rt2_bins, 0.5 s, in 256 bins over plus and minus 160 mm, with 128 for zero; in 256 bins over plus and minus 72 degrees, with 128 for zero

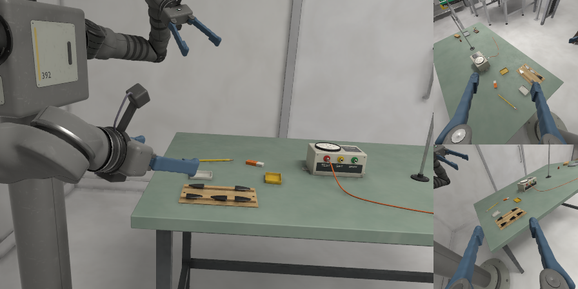R 502 -268 203, 21 92 -32, 95 -27 -17, 111. L 438 262 394, 71 -31 -64, -56 -80 -24, 124. Camera 712 -862 416, -17 94 -29, 98 20 5

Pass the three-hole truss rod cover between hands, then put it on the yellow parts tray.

0 165 205 93 89 151 89 125 128 128 128 128 128 128 0
